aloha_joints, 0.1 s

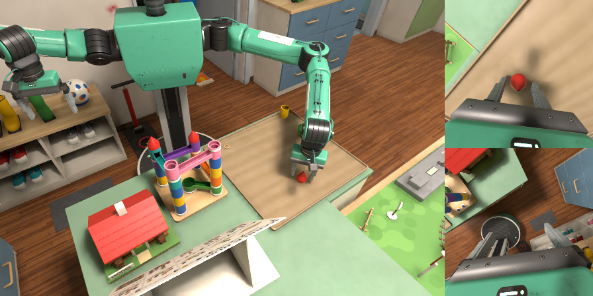R joints 142 66 -120 117 -65 98 -132, 451 -352 1071, 0 0 -100, 0 -100 0, 110. L joints 85 54 -94 80 89 -82 -7, 662 414 802, 0 0 -100, -56 -83 0, 56. Torso joints 529. Base. Camera 1192 1 1561, -68 15 -71, 23 97 -1
[1.492, 0.935, -1.648, 1.396, 1.547, -1.425, -0.126, 0.51, 2.474, 1.157, -2.088, 2.048, -1.126, 1.708, -2.311, 1.00, 0.529, 0.000, 0.000, 0.000]

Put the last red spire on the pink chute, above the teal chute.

[1.472, 0.932, -1.649, 1.390, 1.540, -1.408, -0.127, 0.24, 2.474, 1.158, -2.088, 2.049, -1.126, 1.708, -2.311, 1.00, 0.529, 0.000, 0.000, 0.000]
